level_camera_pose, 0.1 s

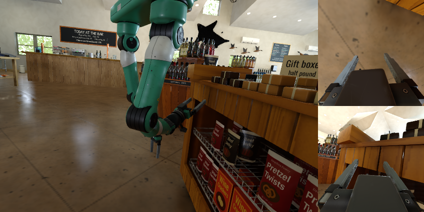R 212 155 888, 64 -41 65, 69 -7 -72, 78. L 20 594 1112, 0 100 0, 49 0 -87, 80. Base. Camera 896, 2 22 98, 100 -9 0
R553539472564459565569493428078 L505649528500600500549500413080 B500500500

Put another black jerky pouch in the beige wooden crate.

R556548464564462567569492428078
